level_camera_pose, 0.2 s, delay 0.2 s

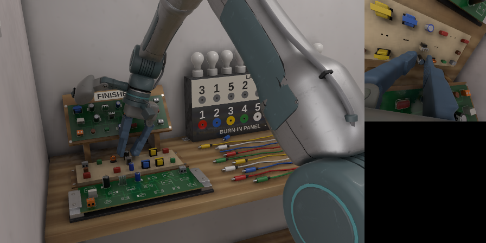R -171 359 837, -30 95 -11, -89 -32 -31, 20. Base. Camera 398, -1 32 95, 100 3 0
R457590459470595489411468469020 B500500500

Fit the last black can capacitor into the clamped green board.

R457590459470595489411468469009
